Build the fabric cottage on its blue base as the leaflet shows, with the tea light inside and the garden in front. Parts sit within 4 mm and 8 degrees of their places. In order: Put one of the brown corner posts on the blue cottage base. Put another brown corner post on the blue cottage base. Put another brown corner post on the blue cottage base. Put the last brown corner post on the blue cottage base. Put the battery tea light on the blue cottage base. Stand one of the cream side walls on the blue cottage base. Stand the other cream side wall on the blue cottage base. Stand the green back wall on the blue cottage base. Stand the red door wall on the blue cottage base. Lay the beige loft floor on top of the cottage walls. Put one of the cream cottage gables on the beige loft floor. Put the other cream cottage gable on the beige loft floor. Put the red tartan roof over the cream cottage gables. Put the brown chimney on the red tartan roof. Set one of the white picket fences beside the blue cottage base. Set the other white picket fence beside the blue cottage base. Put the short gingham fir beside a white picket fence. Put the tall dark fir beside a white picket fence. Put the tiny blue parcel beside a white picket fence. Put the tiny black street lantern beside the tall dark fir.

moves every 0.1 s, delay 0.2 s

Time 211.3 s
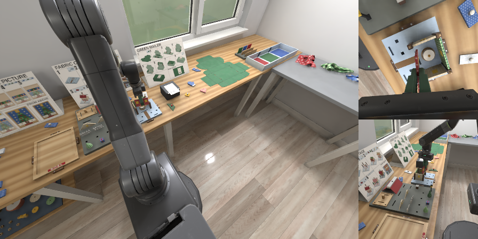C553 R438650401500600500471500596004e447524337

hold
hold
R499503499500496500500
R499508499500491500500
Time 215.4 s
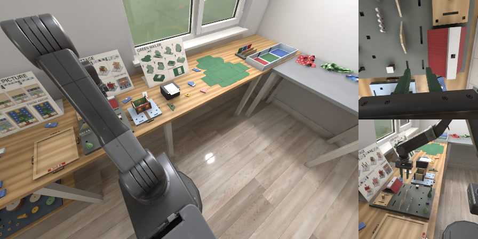C553 R381651398501600500443500582032e420535335

R447506497
R447508497
R448510497
R454513497
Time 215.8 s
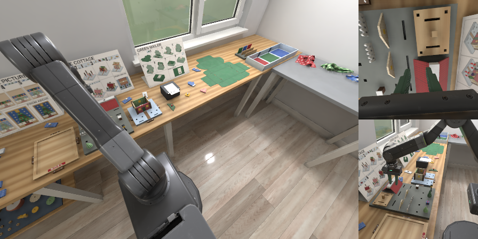C553 R357653397501600500443500582032e407544335

R468515498
R481513499500499501500
R493506500
R499501499
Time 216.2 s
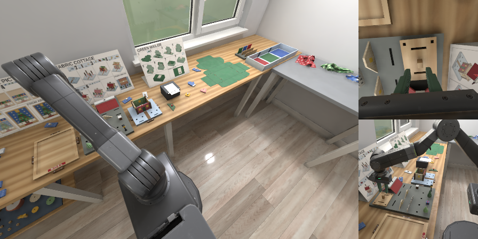C553 R339659396501600500443501582032e396557335

hold
hold
hold
hold
R502499501
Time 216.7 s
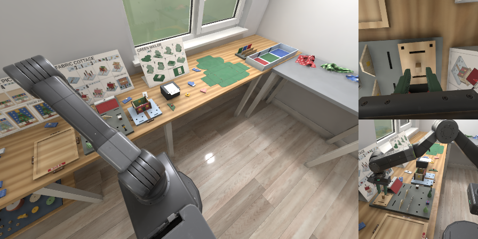C553 R338660395500600500442500581032e394559335

hold
R502499500
hold
hold
R501508500
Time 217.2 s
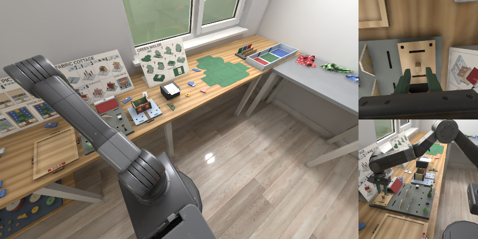C553 R338660396500600500442500581032e395559336

R501518500
R501520499
R501515499
R501508499
R501502500
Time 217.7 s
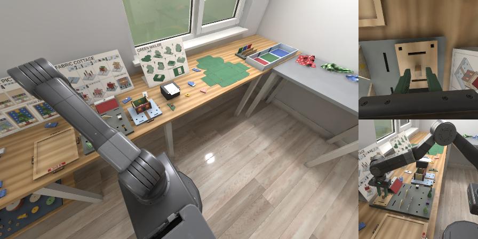C553 R338668396500600500442500581032e393563337

hold
R501499500500500500477
hold
hold
hold
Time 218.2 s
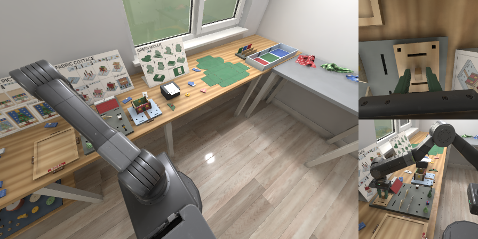C553 R338669396500600500442500581032e393563337

hold
hold
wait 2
R501495500500500500490
R501489500
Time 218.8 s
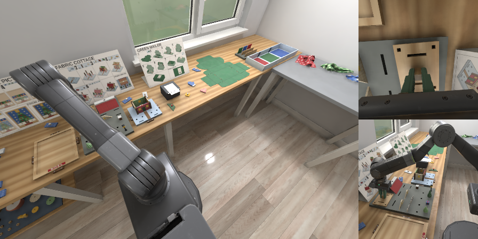C553 R338669396500600500442500581013e393563337

R501474499
R504460499
R517459501
R532466504500501500500
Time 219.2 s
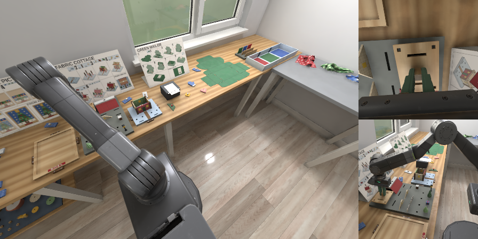C553 R339659396500600500442500581013e395558335

R544477506
R550485506
R553491506
R554493507
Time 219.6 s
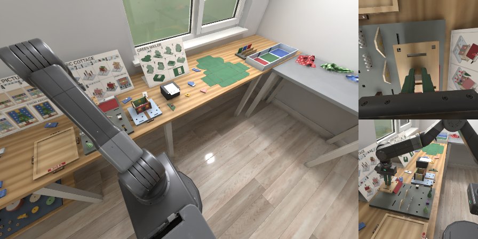C553 R353649398500600500443500582013e404547334

R554495507500501500500
R554496506
R554497506
R553497506
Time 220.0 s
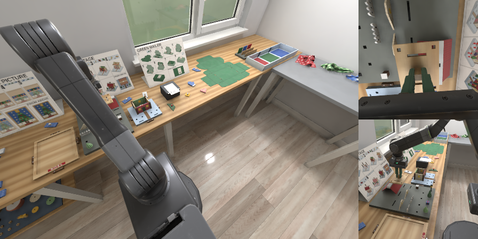C553 R376646401499600500443500582013e416537335

R553499506
R554500506500501499500
R554500506
R553502506
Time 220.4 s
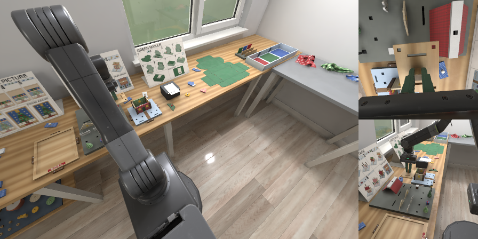C553 R403646405499600500444500583013e431530337

R552504506
R550506506
R540508504500501500500
R527509502
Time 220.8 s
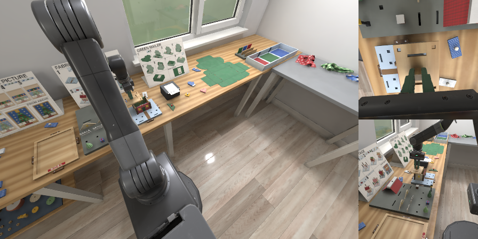C553 R423647407500600500444500583013e439528339

R514506501
hold
R500499499
hold
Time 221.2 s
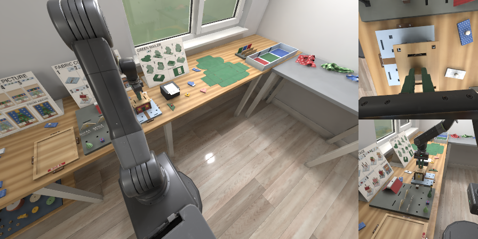C553 R433651409499600500445500583013e444529342

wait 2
R499499499
hold
R499499498
hold
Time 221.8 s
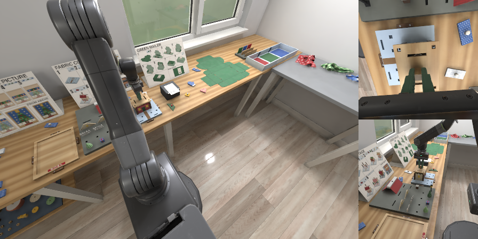C553 R433651409500600500445500583013e444529342

hold
hold
R500502500
R501504500
R501505499
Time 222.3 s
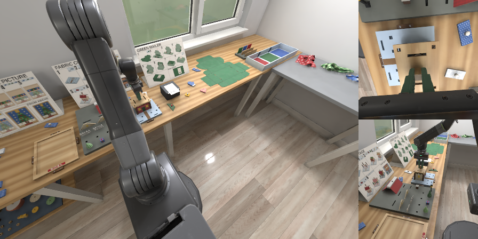C553 R433651409500600500445500583013e444528342

R500504498
R500504499
R500504500
hold
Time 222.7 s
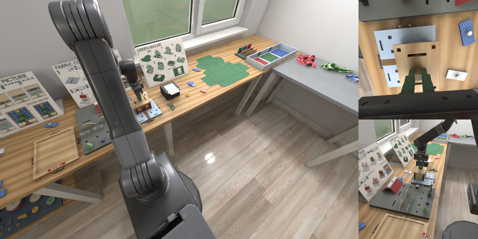C553 R433653409500600500445500583013e443529343

R500500499
hold
hold
hold
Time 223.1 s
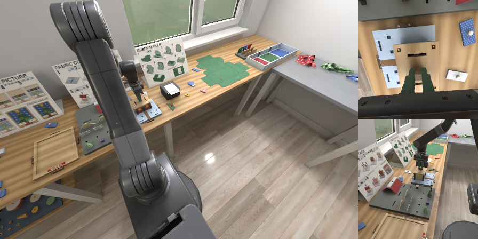C553 R433654409500600500445500583013e443530344

hold
R500500499500500500511
hold
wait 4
R500496499
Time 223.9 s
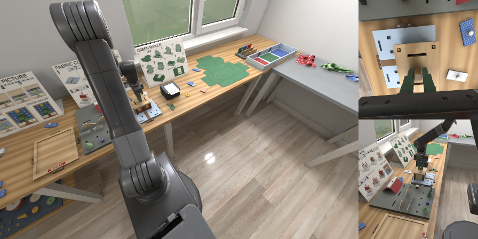C553 R433654409500600500445500583024e443530344

R498482498
R493470495500500500496
R476477487
R459492480
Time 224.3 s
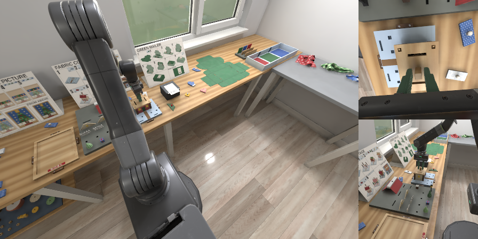C553 R433651408500600500445500583024e444529342

R451502477
R451506476
R452508476
R452510476
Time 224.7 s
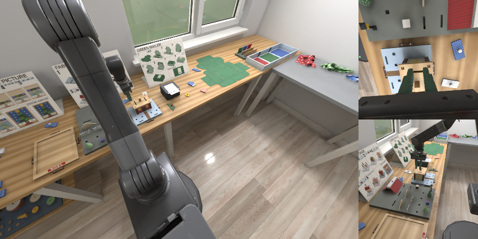C553 R414646400500600500445500583020e435526334

R453512476
R453513477
R454515478
R457517479
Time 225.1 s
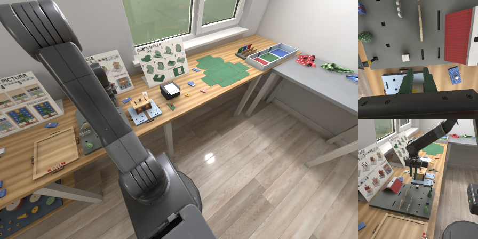C553 R396651391500600500445501583020e427528331

R467518483
R479516489
R491510495
R498503498
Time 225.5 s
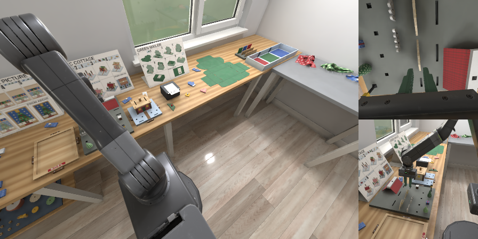C553 R376659381501600500445501583020e414535329

hold
hold
hold
R501499500
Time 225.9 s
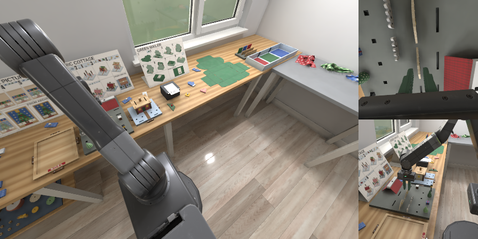C553 R375661381500600500445500583020e413536329

R502499500
R502499501
hold
R501499500
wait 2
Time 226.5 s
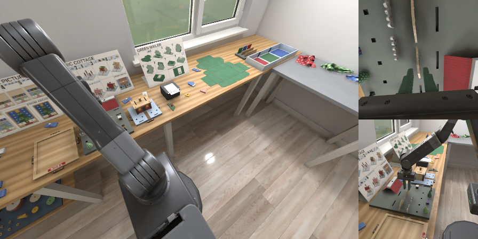C553 R375661381500600500445500583020e413536329

R501509499
R500518499
R500519500
R500515500
R501508499
hold
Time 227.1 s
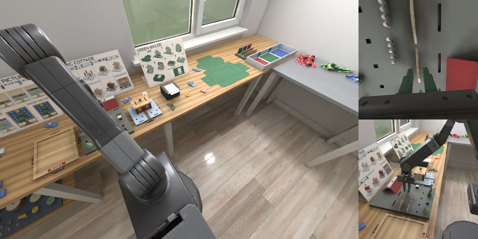C553 R375668381500600499445500583020e410540331

hold
R501499500501500500480
hold
hold
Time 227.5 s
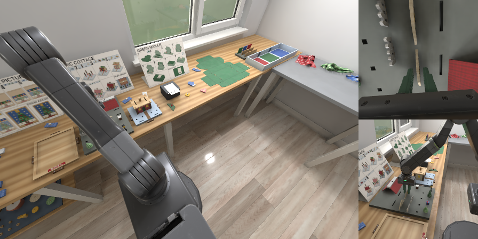C553 R375669381500600500445500583020e409540332

hold
hold
hold
hold
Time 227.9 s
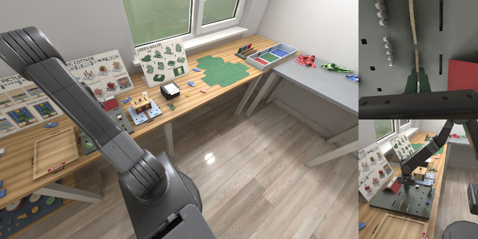C553 R375669381500600500445500583004e409540331

R501493499
R502486500500501500500
R508481503500507500500
R515479507500513500500
R522480510500516500500
R525481512500517500500
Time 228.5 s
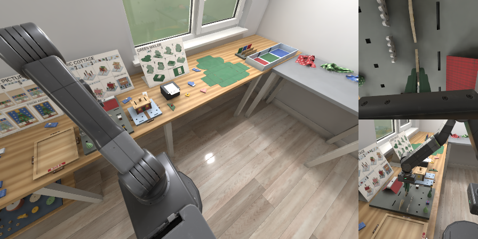C553 R376664382500600500449500586004e412537330

R527483512500518500500
R527484512500518500500
R528485513500518500500
R528486513500518500500
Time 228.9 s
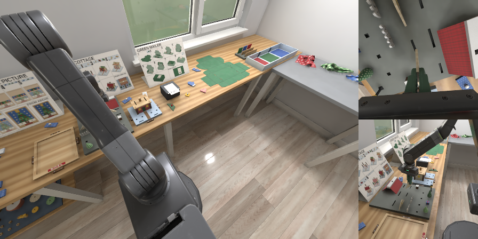C553 R387656387500600500473500596004e420532331

R528486513500518500500
R528486513500518500500
R529487513500518500500
R529488513500518500500
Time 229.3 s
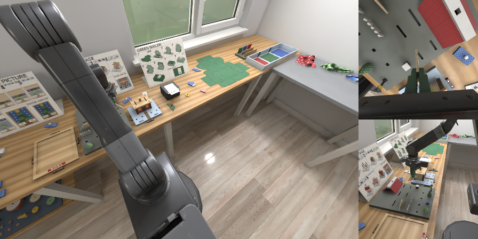C553 R399650393500600500500500600004e428528332

R529489513500518499500
R529490514500518499500
R529490514500518500500
R529491513500518500500
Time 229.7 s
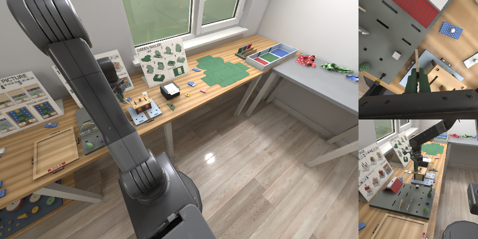C553 R413644400500600500532500595004e437525334

R529493513500518500500
R530495514500518500500
R530497514500518499500
R529500513500518499500
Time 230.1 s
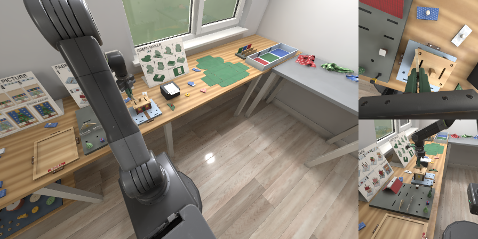C553 R426641406499600500557501582004e444525336

R527507512500518500500
R524513511501517500500
R515517507501512500500
R505517502500507500500
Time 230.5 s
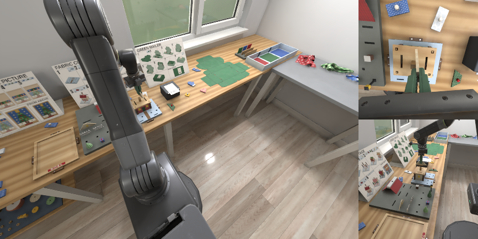C553 R437642412500600499575501566004e447526340

R501510499500504500500
hold
hold
hold
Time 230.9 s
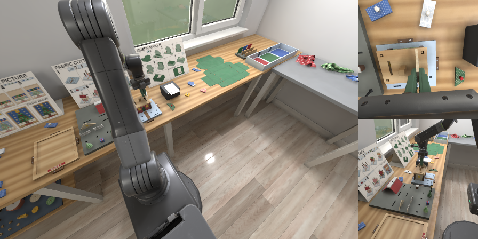C553 R441649414499600500583501555004e448529344

hold
hold
R499500498
hold
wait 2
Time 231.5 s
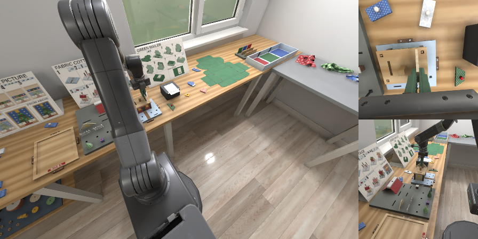C553 R440649414499600500583501555004e448529344

R500502499
R499504499
R500505499
R500504499
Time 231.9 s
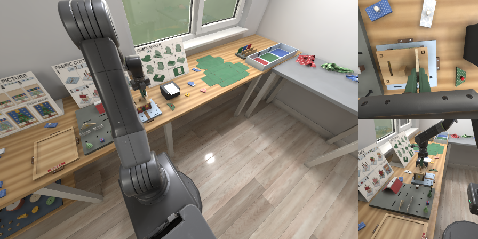C553 R440650414499600500583501555004e447530345

R500504499
R500504499
hold
hold
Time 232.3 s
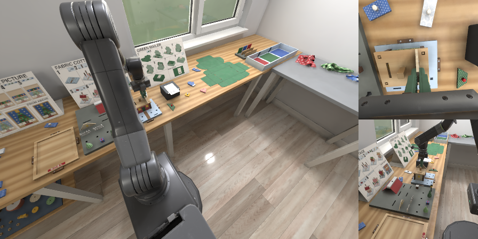C553 R440652414499600500583501555004e447530346

hold
R500500499500499500511
hold
hold
R500500499
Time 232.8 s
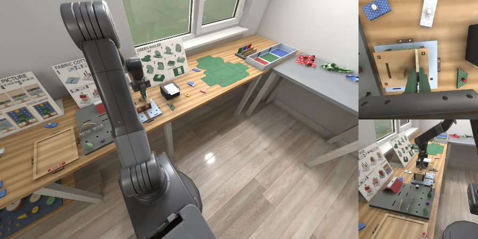C553 R440652414500600500583500556005e447531346

R499491499
R497476498501498500500
R488472492501493500500
R474483484500487500500
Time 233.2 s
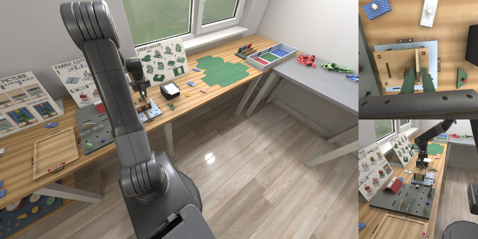C553 R440651413500600500583501556015e447530345

R463494480500482500505
R461498479500481500500
R462500478500481500500
R462501478500481500500
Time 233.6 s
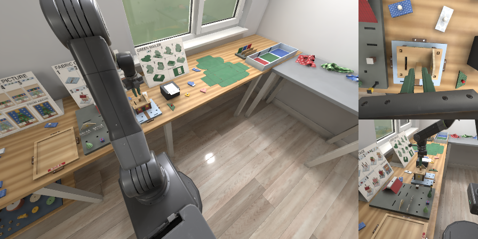C553 R428643407500600500569500573016e442525336

R462502479500481500500
R462503479500481500500
R462504479500481500500
R463505479500482501500
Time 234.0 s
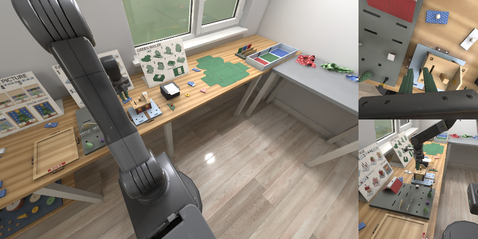C553 R413644399500600500548500588020e437525332

R463505479499482501500
R463505479499481500500
R462505479500481500500
R463506480500481501500
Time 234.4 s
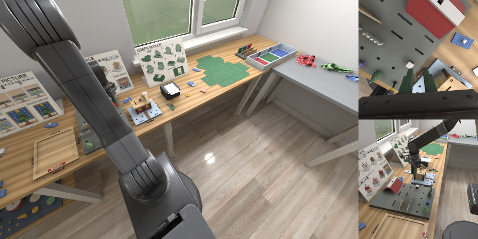C553 R394647388500600500517500599020e426527327

R463507480500481501500
R463508479500482500500
R463509479500482500500
R464509480500481501500
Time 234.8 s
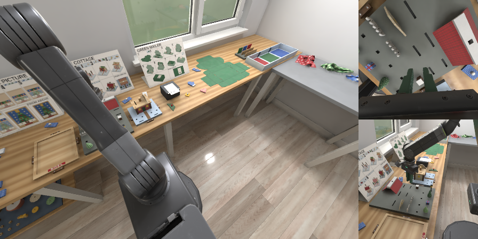C553 R379649381500600500491500600020e420529325

R465511480500481501500
R465513481500481501500
R471515484500484500500
R481516489500487500500
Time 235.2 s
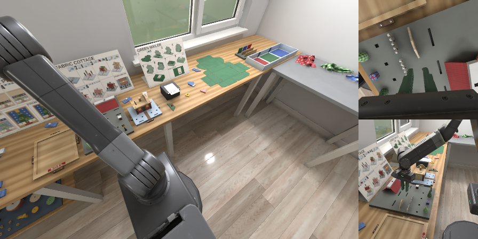C553 R363654372500600500463500593020e410533321

R490511494500492501500
R497505497500497501500
R500500499
hold
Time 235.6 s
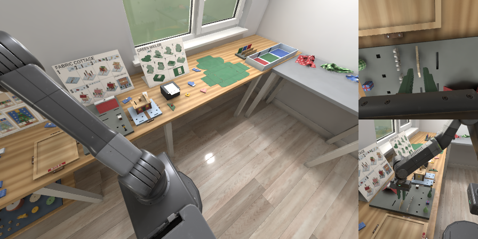C553 R353661366500600500445500584020e403539320

hold
hold
hold
R503498501
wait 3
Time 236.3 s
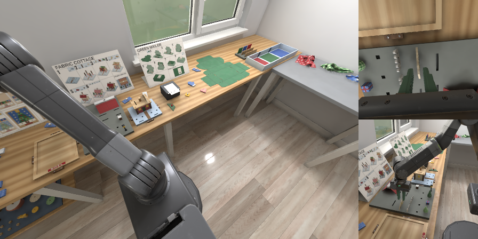C553 R353661366500600500445500583020e403539320

R501509499
R501518499
R501520499
R501515499
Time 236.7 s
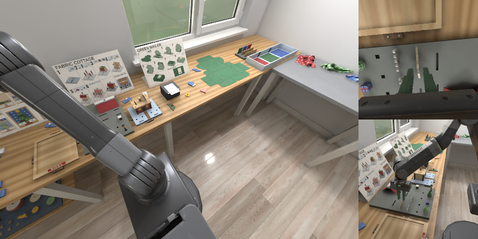C553 R353662366500600500445500583020e402540320

R501508500
hold
hold
R501499499500500500480
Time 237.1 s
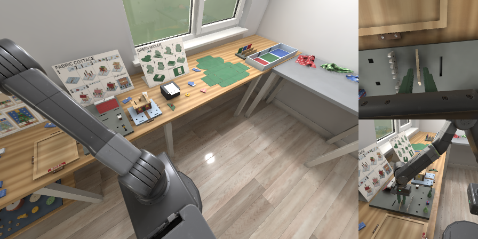C553 R353670366500600500445500583020e399543322

hold
R501499500
hold
hold
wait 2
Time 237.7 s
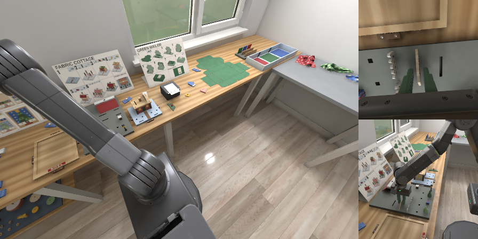C553 R353669366500600500445500583020e399543322

hold
hold
hold
R501498499
